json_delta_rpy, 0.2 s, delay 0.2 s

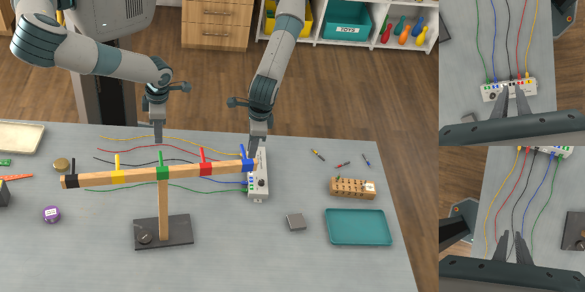R 489 -77 922, 0 0 -100, 87 -50 0, 18. L 675 154 896, 0 0 -100, -81 58 0, 18. Camera 1377 -565 2022, -51 43 -75, 57 82 8

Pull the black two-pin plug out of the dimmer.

{"left": {"position": {"x": -5.2, "y": -7.1, "z": -22.1}}}
